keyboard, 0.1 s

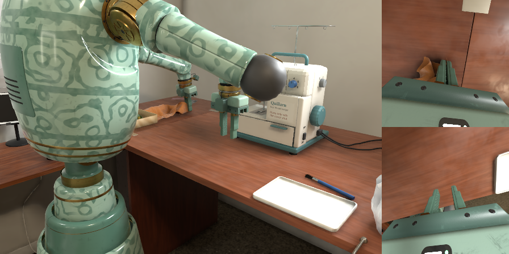R 118 312 909, 2 100 -1, 65 -2 -76, 30. L -6 390 1511, 15 98 12, 60 1 -80, 2. Base. Camera 416, 0 31 95, 100 0 0

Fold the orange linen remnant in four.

L> d1 r15 s6 q2 z2
